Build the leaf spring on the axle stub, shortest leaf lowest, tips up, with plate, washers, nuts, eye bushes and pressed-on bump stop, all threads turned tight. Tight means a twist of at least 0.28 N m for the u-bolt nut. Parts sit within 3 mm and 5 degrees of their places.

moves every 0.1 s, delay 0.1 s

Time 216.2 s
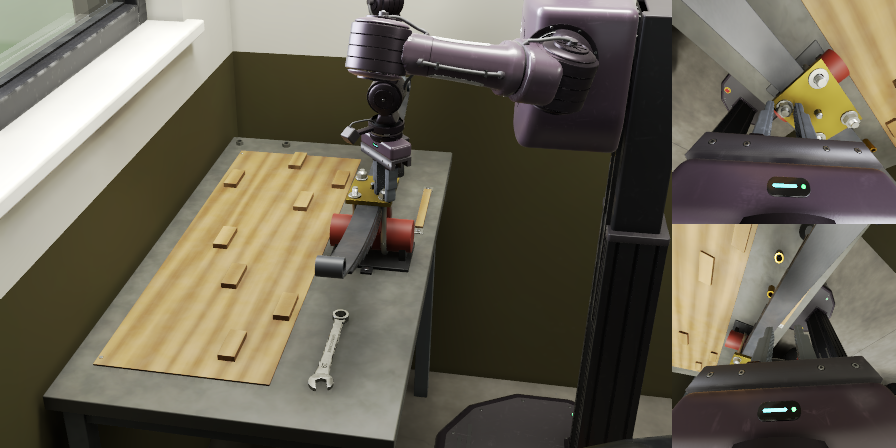C528 R532689740510597477591500541029e593609782 L524710658500600500439500580028e519612591

L501499499500448500472e500498501
L500500499500468500500
L501499499500489500500e501496503
L501499499
hold
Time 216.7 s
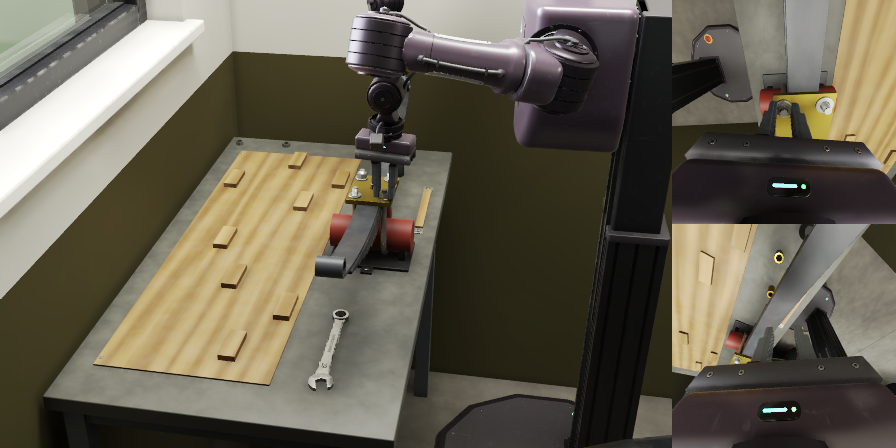C528 R532689741510597477591500541029e594609782 L524710658500600500405500531019e519610591

hold
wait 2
L501500498500522500500
L501500498500545500500
L502500498500553500500e502489505
L502500498500554500500
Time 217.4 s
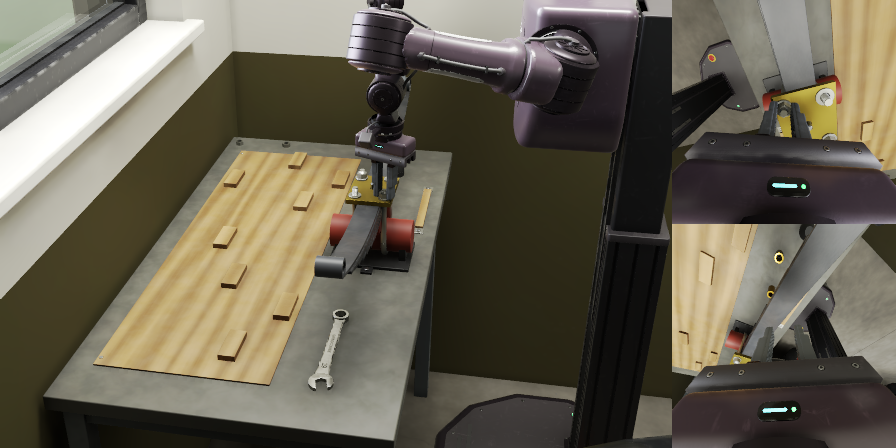C528 R532689741510597477591501541029e594609782 L524710659500600500420500560018e520609592

L502500498500555500500e503487506
L502500498500555500500
L502500498500555500500
L502500498500555500500e505486509
L502500497500555500500
